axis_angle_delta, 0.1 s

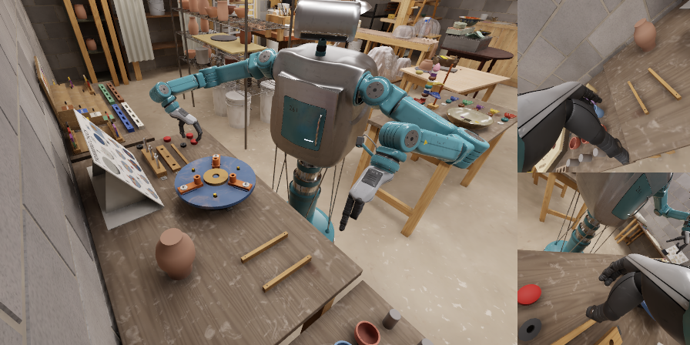R 415 -397 101, 0 0 -100, -41 91 0, 55, tips 15 11 125, 24 81 126, 6 81 125. L 474 387 212, 0 -1 -100, -100 -1 0, 72, tips 15 12 123, 16 -106 124, 6 -44 74. Base. Camera 1003 504 706, -61 -51 -61, -66 75 3

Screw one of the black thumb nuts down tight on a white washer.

right position: -0.5 -4.8 -1.4; rotation: 0.00 0.00 -1.00 3.5; gripper: 5.6; thumb: 0.0 0.0 0.0; index: 0.0 0.1 0.0; middle: 0.0 0.2 0.0
left position: 0.0 0.0 0.0; gripper: 7.2; thumb: 0.0 -0.1 0.1; index: 0.0 0.1 0.0; middle: 0.0 0.0 0.1
base: 0.0 0.0 0.0
